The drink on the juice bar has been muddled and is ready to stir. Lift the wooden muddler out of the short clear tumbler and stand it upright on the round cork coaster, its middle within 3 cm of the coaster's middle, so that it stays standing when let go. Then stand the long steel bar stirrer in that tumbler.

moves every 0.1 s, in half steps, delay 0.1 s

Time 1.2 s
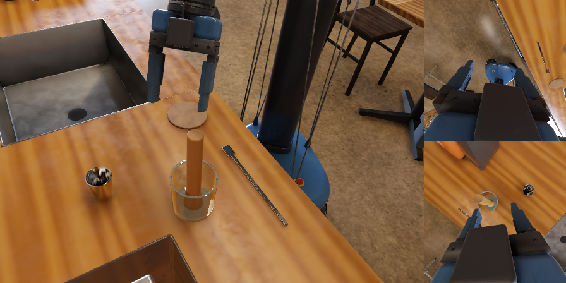C546 R494589352489584447402501522068e516573452 L592585332500600500404500526094e612552405

R525508493473496506500
R526512495477496506500
R526514497482494505500
R524512497486494504500
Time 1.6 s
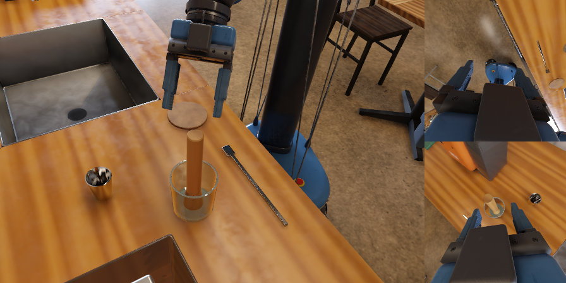C546 R500591351488572431402501518068e520580462 L592585332500600500404500526094e612552405

R517508499
hold
hold
R501502498
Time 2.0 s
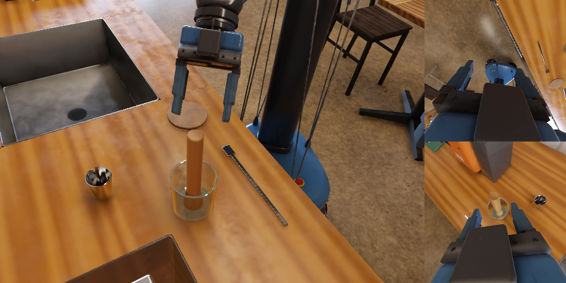C546 R502593350488568428401500516068e522582466 L592585332500600500404500526094e612552405

R499518483
R499532468498500499500
R497540461
R496542459
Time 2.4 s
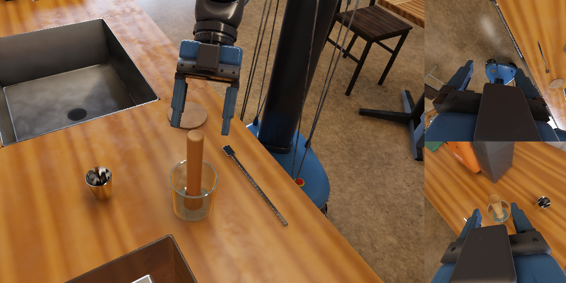C546 R502598346488568428401500516068e521581464 L592585332500600500404500526094e612552405

R495536463
R495530469
R497522476
R498516485
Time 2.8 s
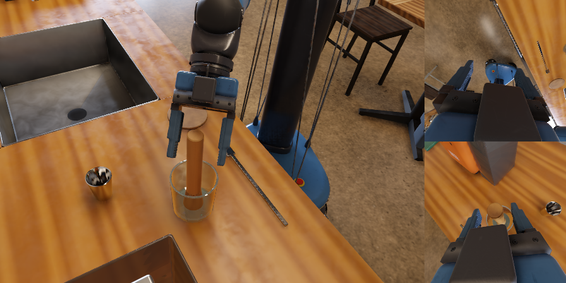C546 R501606338488568428401500516068e521578459 L592585331500600500404500526094e612552405

R498506491
hold
hold
R501500502
R501500502500500500460
